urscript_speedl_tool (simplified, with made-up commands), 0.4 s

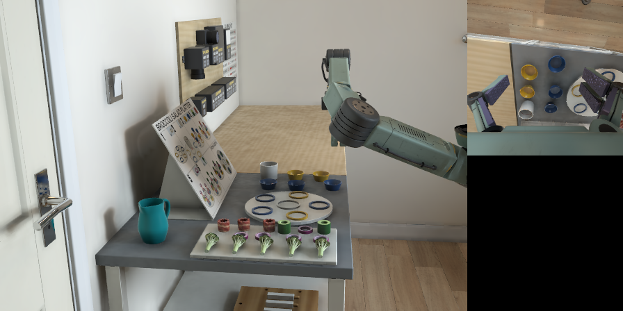R 304 401 1605, 0 100 0, -8 0 -100, 120. Base. Camera 545, -1 26 96, 100 3 0

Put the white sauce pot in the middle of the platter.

speedl(in_tool([0.000, 0.000, 0.000, 0.00, 0.00, 0.00]), a=5)
rq_move(0)
set_base([0.197, -0.050, 0.001])
